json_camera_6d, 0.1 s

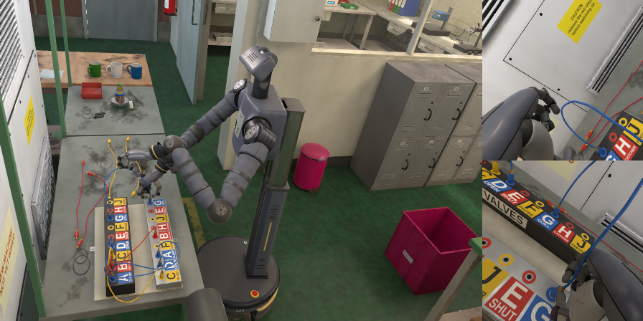R -406 168 1777, -7 90 42, -90 13 -41, 7, tips 18 31 107, 18 63 108, 6 44 74, -10 40 65, -21 39 60. L -446 48 1589, -47 83 31, 88 43 18, 35, tips 16 -12 111, 15 -81 112, 6 -44 74, -10 -40 66, -22 -40 59. Base. Camera 1237, 14 -82 -55
{"right": {"position": [-0.406, 0.168, 1.777], "rotation": [0.427, 0.411, -0.806, -0.902, 0.126, -0.414], "gripper": 0.007, "thumb": [0.018, 0.031, 0.107], "index": [0.018, 0.063, 0.108], "middle": [0.006, 0.044, 0.074], "ring": [-0.010, 0.040, 0.065], "little": [-0.021, 0.039, 0.060]}, "left": {"position": [-0.446, 0.048, 1.589], "rotation": [-0.013, -0.355, 0.935, 0.883, 0.435, 0.178], "gripper": 0.035, "thumb": [0.016, -0.012, 0.111], "index": [0.015, -0.081, 0.112], "middle": [0.006, -0.044, 0.074], "ring": [-0.010, -0.040, 0.066], "little": [-0.022, -0.040, 0.059]}, "base": [0.000, 0.000, 0.000]}

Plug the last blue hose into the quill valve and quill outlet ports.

{"right": {"position": [-0.406, 0.168, 1.777], "rotation": [0.428, 0.410, -0.806, -0.901, 0.126, -0.414], "gripper": 0.005, "thumb": [0.018, 0.033, 0.107], "index": [0.018, 0.061, 0.108], "middle": [0.006, 0.044, 0.074], "ring": [-0.010, 0.040, 0.066], "little": [-0.021, 0.039, 0.059]}, "left": {"position": [-0.446, 0.049, 1.589], "rotation": [-0.013, -0.356, 0.935, 0.882, 0.435, 0.178], "gripper": 0.035, "thumb": [0.015, -0.012, 0.110], "index": [0.015, -0.082, 0.112], "middle": [0.006, -0.044, 0.074], "ring": [-0.010, -0.040, 0.066], "little": [-0.021, -0.040, 0.059]}, "base": [0.000, 0.000, 0.000]}
